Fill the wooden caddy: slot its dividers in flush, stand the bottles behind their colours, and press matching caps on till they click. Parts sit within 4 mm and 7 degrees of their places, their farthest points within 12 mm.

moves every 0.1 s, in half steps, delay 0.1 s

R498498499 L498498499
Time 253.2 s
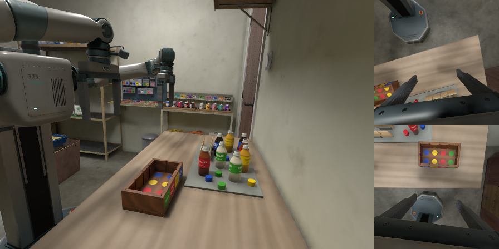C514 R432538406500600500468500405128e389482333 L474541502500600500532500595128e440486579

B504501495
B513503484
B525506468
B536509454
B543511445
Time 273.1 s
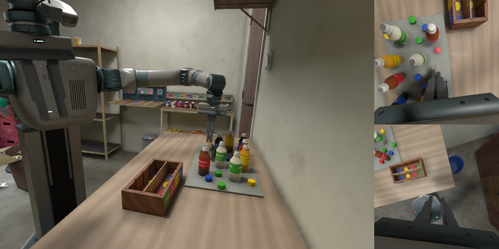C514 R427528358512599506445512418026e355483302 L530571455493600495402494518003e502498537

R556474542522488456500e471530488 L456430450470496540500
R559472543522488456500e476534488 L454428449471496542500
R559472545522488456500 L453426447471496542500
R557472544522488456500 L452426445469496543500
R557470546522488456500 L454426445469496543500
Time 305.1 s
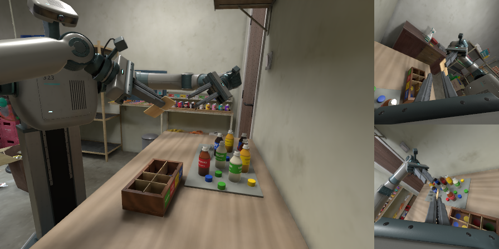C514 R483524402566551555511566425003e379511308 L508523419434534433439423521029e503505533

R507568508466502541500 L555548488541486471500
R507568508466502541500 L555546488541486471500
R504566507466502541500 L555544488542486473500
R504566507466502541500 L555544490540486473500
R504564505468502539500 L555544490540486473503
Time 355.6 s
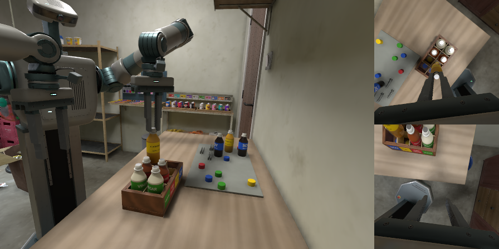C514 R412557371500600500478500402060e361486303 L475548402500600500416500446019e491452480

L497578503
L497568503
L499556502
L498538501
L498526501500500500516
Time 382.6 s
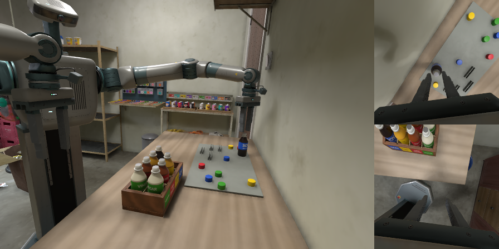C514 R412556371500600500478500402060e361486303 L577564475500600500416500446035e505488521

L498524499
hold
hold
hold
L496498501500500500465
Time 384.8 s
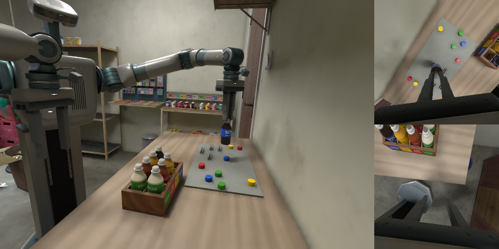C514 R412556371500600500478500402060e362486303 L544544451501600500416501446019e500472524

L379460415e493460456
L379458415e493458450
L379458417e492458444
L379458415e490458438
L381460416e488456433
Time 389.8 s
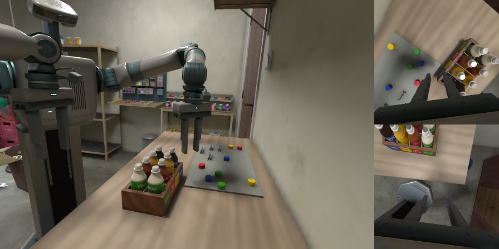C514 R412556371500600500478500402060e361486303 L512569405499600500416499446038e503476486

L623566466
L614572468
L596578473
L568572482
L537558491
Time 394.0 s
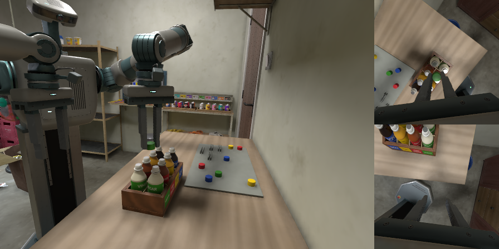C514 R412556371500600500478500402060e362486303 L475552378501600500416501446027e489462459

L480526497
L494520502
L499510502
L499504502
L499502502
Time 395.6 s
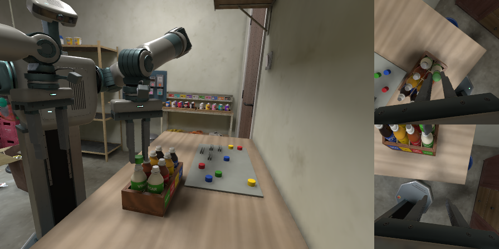C514 R412557371500600500478500402060e361486303 L469563376500600500416500446027e489468454

L499522504
L499518502500500500510
L499510502500500500509
hold
L501500502
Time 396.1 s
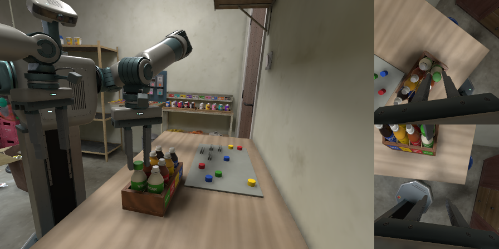C514 R412557371500600500478500402060e361486303 L469567376500600500416500446036e490470453

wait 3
L499498502
hold
hold
L499488502
L499478502
L497468503
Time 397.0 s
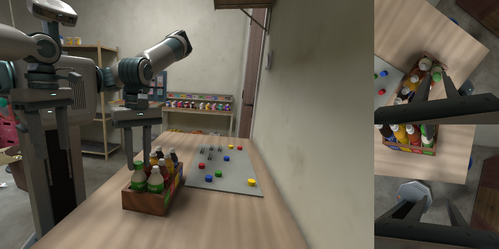C514 R412557371500600500478500402060e361486303 L469566376500600500416500446036e490469453

L497468505
L497476505
hold
hold
L501496502500500500464
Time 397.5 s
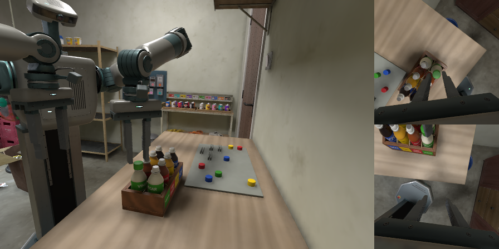C514 R412556371500600500478500402060e361486303 L468562376500600500416500446036e489467454

hold
hold
hold
L499500502
L499506502
L499512502
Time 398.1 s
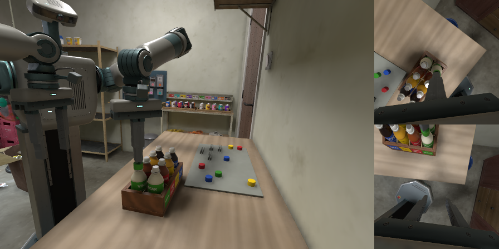C514 R412556371500600500478500402060e361486303 L469562376500600500416500446000e489467454

L499518502e500510492
L499522502e500512492
L499526502e502514491
L499532502
L501534504
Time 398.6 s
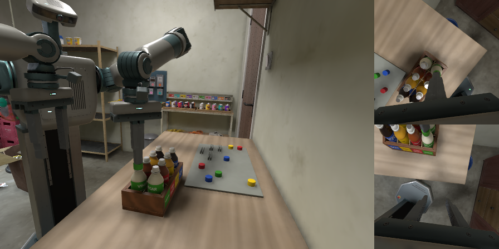C514 R412556371500600500478500402060e362486303 L468564376501600499416500446000e489467454

hold
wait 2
L499522504
L499510504
L499502504
L499494504501500502537
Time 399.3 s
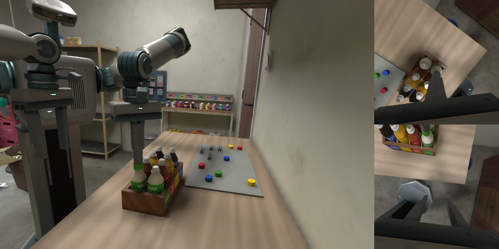C514 R412557371500600500478500402060e362486303 L469563376500600500416500446000e489467454

L499492504500500500500
hold
L497494503
L497498503
L499508502
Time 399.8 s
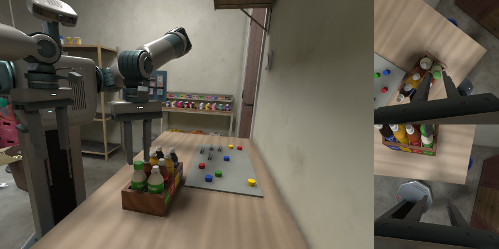C514 R412556371500600500478500402060e361486303 L469563376500600500416500446037e489467454

L501520502
L501524502
L499522502
hold
hold
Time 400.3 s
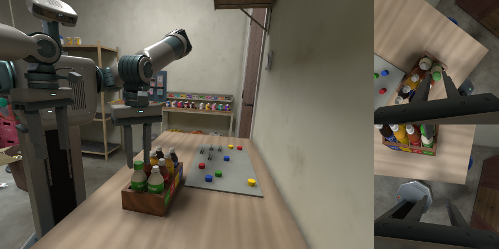C514 R412556371500600500478500402060e361486303 L469567376500600500416500446037e489469453

hold
L501500502500500500463
hold
hold
hold
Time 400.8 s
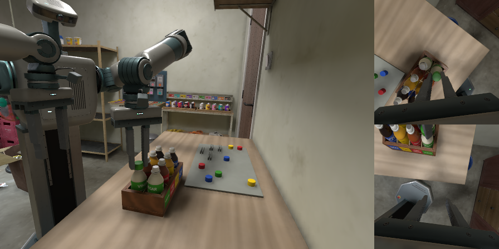C514 R412556371500600500478500402060e361486303 L469567376500600500416500446027e489469453

L499500502
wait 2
L499494502
L499486502
L499482502
L499482502
L499488502
hold
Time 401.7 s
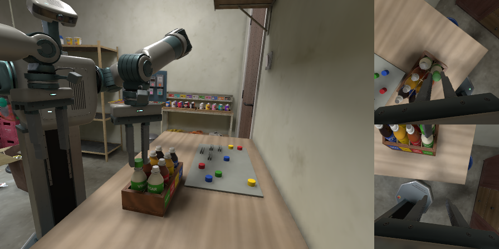C514 R412556371500600500478500402060e361486303 L468565376500600500416500446027e489468454

hold
hold
L499490502
L499482502
L499466504
L501456504
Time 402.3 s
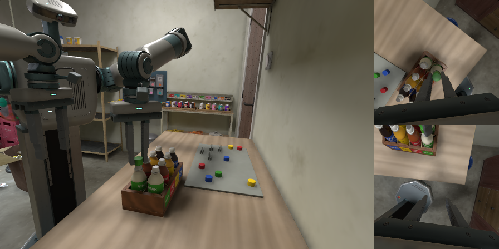C514 R412556371500600500478500402060e361486303 L468563376500600500416500446027e489467454

L501456504
L499464502
L499478502
hold
hold
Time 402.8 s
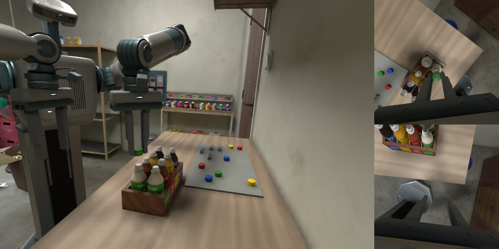C514 R412556371500600500478500402060e361486303 L469556376500600500416500446027e488464455

hold
L501506502
L501514502
L501528502
L499536502e503518489
L499538502
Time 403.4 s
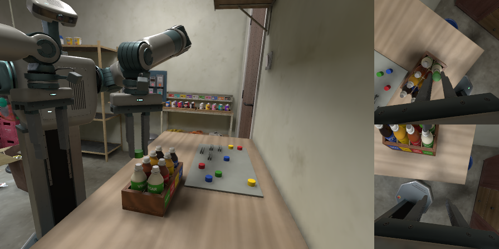C514 R412556371500600500478500402060e361486303 L469559376500600500416500446027e488465455

L499532502
L499526502
L499524502
L499522502
L499518502498500501510
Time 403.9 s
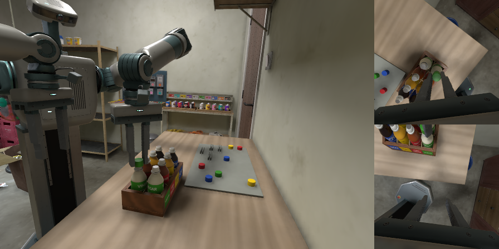C514 R412556371500600500478500402060e361486303 L469566376500600500416500446027e489468453

L499510502498500501509
hold
L501500502500500500500
hold
hold
hold
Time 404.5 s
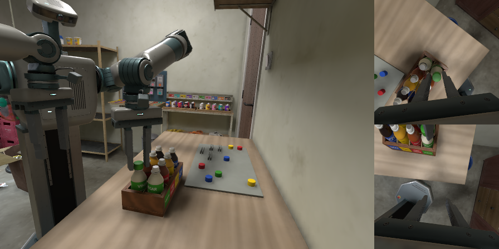C514 R412556371500600500478500402060e361486303 L469567376500600500416500446036e490469453

L499488502
L499478502
L499468502
L499468502
L499476502
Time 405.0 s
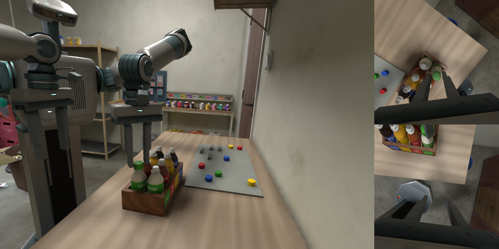C514 R412556371500600500478500402060e361486303 L469564376500600500416500446036e489467454

hold
hold
L501496504500500500464
hold
hold
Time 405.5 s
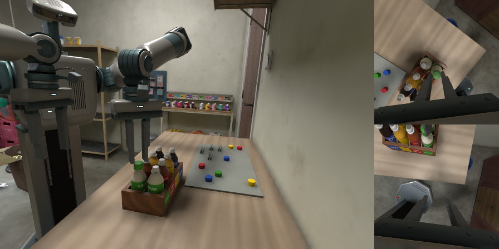C514 R412557371500600500478500402060e361486303 L469562376500600500416500446000e489467454

L499498502
L499500502
L499506502
L499512502
L499518502
L499522502
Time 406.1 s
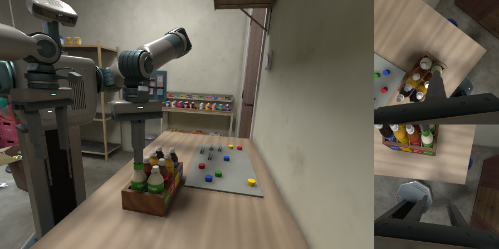C514 R412556371500600500478500402060e361486303 L469563376500600500416500446000e489468454

L499526502
L501532502
L501534502
hold
hold
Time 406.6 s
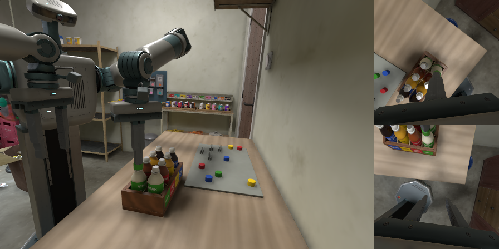C514 R412556371500600500478500402060e362486303 L469564376500600499416500446000e489468454

L499522504
L499510504
L499502504
L499494504500500500537
L499492504
hold
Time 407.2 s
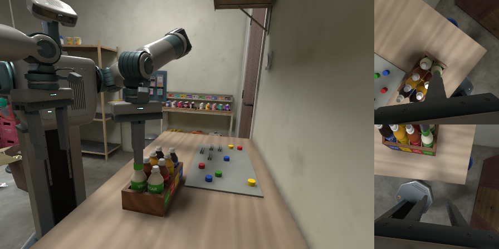C514 R412557371500600500478500402060e362486303 L469563376500600500416500446005e489468454

hold
L499498502
L499510502
L501520502
L499524502
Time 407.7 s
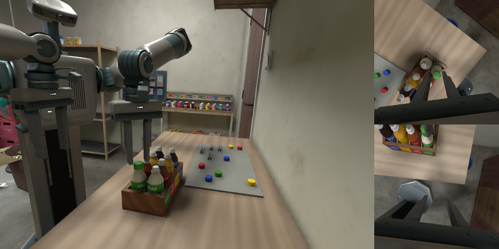C514 R412556371500600500478500402060e361486303 L469564376500600500416500446037e489468454

L499520502
L499512502
hold
hold
L499500502500500500463
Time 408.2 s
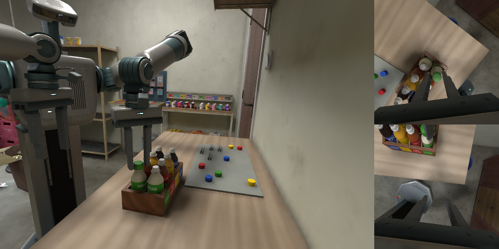C514 R412556371500600500478500402060e361486303 L469567376500600500416500446037e490470453

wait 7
L501500502
hold
hold
L499494504
L499488504e496492499
L499484502
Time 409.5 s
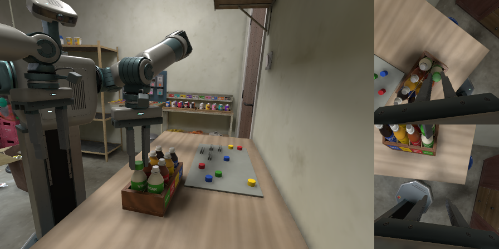C514 R412557371500600500478500402060e361486303 L469567376500600500416500446027e490469453

L499482502
hold
L501492502
hold
hold
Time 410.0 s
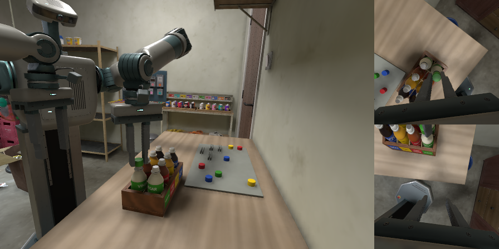C514 R412556371500600500478500402060e361486303 L469565376500600500416500446027e489468454

hold
hold
L499492502
L499482502
L499466502
L499456504
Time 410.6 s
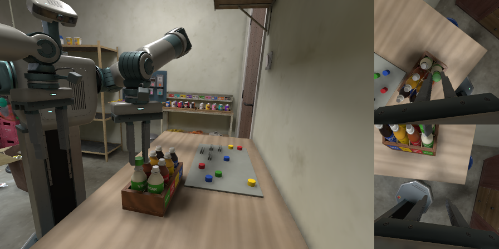C514 R412557371500600500478500402060e361486303 L469563376500600500416500446027e489467454

L499456504
L499464502
L499478502
hold
hold
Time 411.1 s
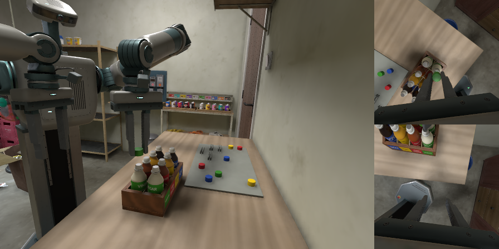C514 R412556371500600500478500402060e361486303 L469556376500600500416500446027e488464455

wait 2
L501504502
L501514502
L501528502
L499536502
L499538502
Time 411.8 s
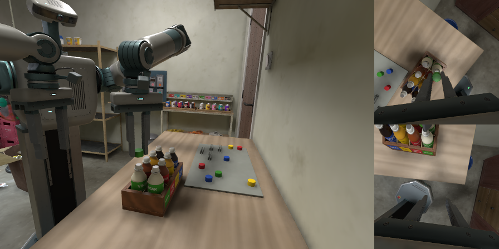C514 R412556371500600500478500402060e361486303 L469558376500600500416500446027e488465455

L499532502
L499528502
L499524502
L499522502
L499518502500500500510
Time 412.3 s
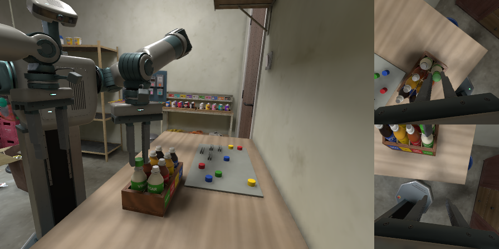C514 R412556371500600500478500402060e361486303 L469565376500600500416500446027e489469453

L499510502500500500509
hold
hold
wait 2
L499488502
L499478502
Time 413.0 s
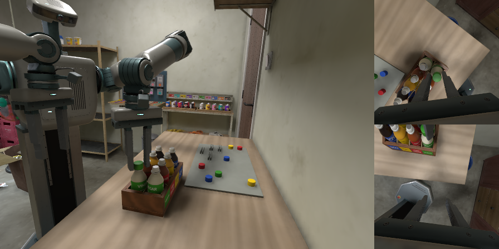C514 R412557371500600500478500402060e361486303 L469567376500600500416500446036e490470453

L499468502
L497468503
L497476505
hold
hold
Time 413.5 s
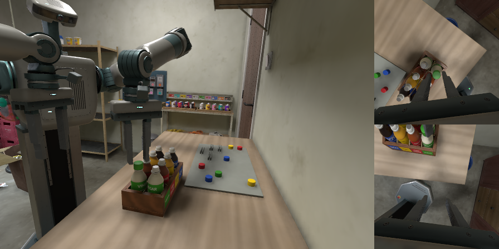C514 R412556371500600500478500402060e361486303 L469562376500600500416500446036e489467454

L501498502500500500464
hold
hold
L499498502
hold
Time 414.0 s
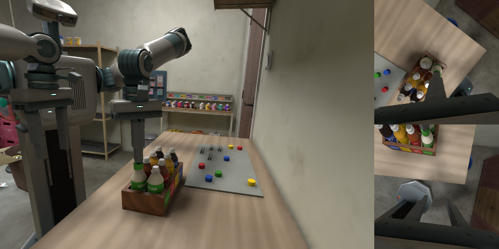C514 R412557371500600500478500402060e361486303 L469562376500600500416500446000e489467454

L499504502
L499510502
L499518502
L499522502
L499526502e502514493
L501532502e502516491
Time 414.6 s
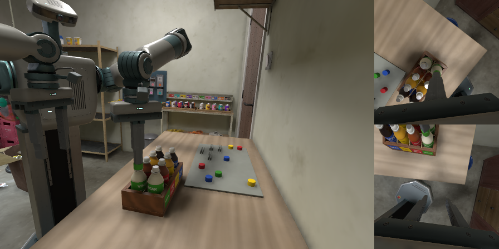C514 R412556371500600500478500402060e362486303 L469564376500600500416500446000e489468454

L501534504500500500500
hold
hold
hold
L499522504
L499512504
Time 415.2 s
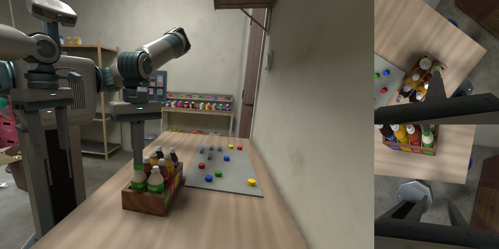C514 R412557371500600500478500402060e362486303 L469564376501600499416500446000e489468454

L499502504
L499494504500500500537
hold
hold
L499494502
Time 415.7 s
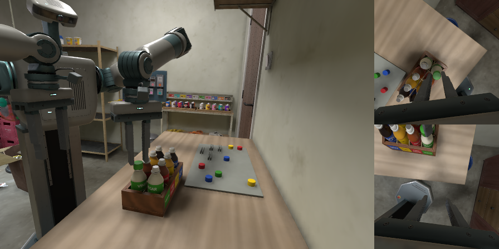C514 R412557371500600500478500402060e361486303 L469563376500600500416500446037e489467454

L499496502
L499506502
L501518502
L501524502
L501522502
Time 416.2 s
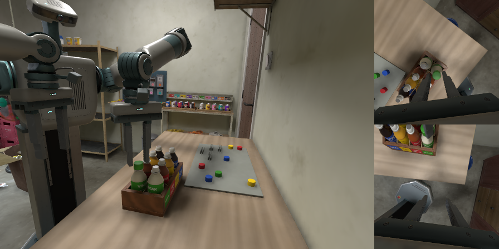C514 R412556371500600500478500402060e361486303 L469565376500600500416500446037e489468454

hold
hold
hold
L499500502500500500463
hold
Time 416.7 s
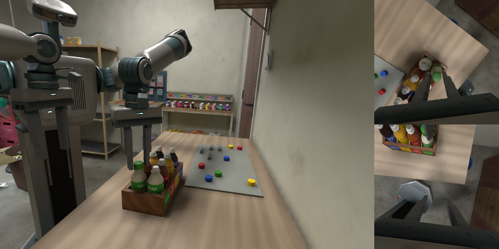C514 R412556371500600500478500402060e361486303 L469567376500600500416500446035e489469453

L499500502
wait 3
L499494502
L499486502
L499482502
L499482502
L499488502
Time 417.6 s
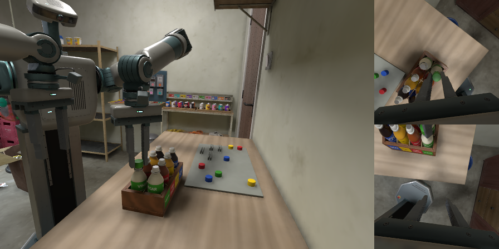C514 R412557371500600500478500402060e361486303 L469565376500600500416500446027e489468453

hold
hold
hold
L501490502
L499482502
L499466502
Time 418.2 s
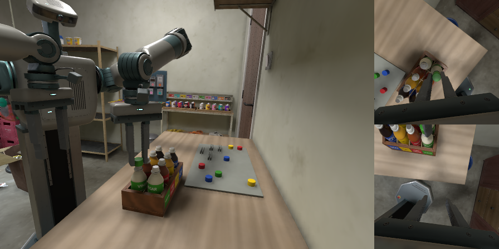C514 R412556371500600500478500402060e361486303 L469564376500600500416500446027e489468454

L499456504
L501456504
L499464504
L499478502
hold
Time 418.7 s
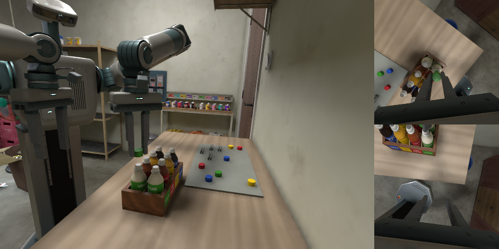C514 R412556371500600500478500402060e361486303 L469556376500600500416500446027e488464456

hold
hold
L501506502
L501516502
L501528502
L499536502
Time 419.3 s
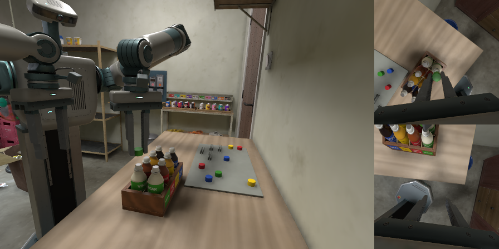C514 R412556371500600500478500402060e361486303 L469557376500600500416500446027e488464455

L499538502
L499532502
L499526502
L499522502e502512491
L499518502e500508494
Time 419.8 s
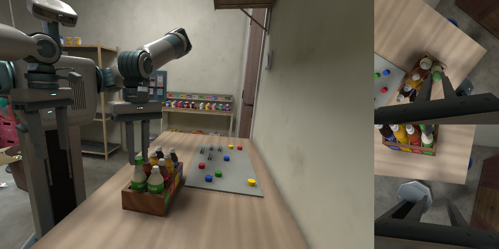C514 R412557371500600500478500402060e361486303 L469564376500600500416500446027e489468454

L499512502500500500510
L499506502500500500509
hold
hold
hold
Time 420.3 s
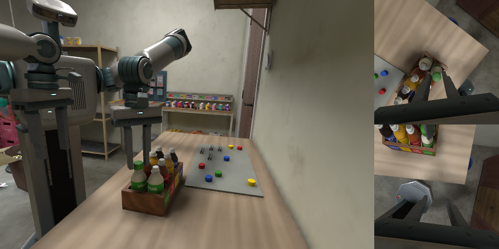C514 R412557371500600500478500402060e361486303 L469567376500600500416500446036e489469453

hold
L499490502
L499482502
L499474504
L499472504
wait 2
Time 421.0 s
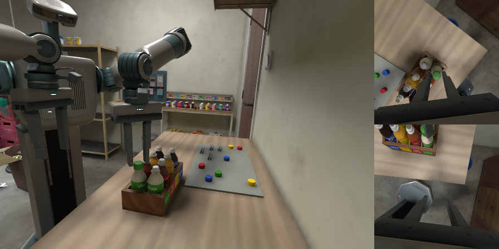C514 R412556371500600500478500402060e361486303 L469564376500600500416500446036e489467454

L499494502
L499496502500500500464
hold
hold
hold
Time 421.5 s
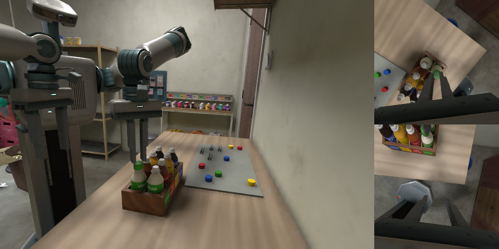C514 R412557371500600500478500402060e361486303 L469562376500600500416500446000e489466454

hold
L501504502
L501512502
L501520502
L499522502
L499526502
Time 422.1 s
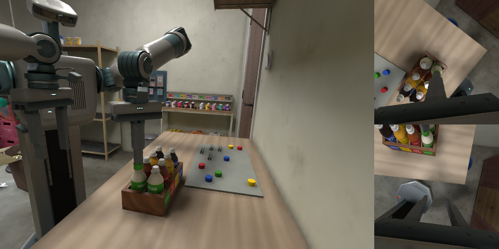C514 R412556371500600500478500402060e361486303 L469563376500600500416500446000e489467454

L499534502
L499540504
L499544504501500502500
L499546504
hold
